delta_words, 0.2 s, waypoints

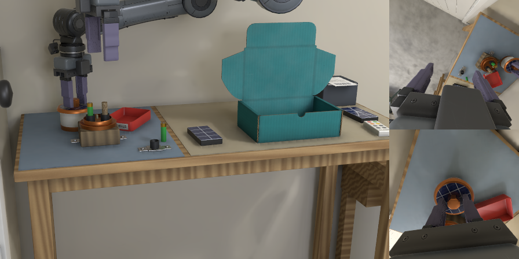R -317 378 1406, 0 100 0, 54 0 84, 40. L -186 189 1096, 0 100 0, -47 0 88, 94. Base. Camera 453, 0 31 95, 100 -1 0

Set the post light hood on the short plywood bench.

R right 1 up 21 near 2 cw 5 L right 0 B500500500
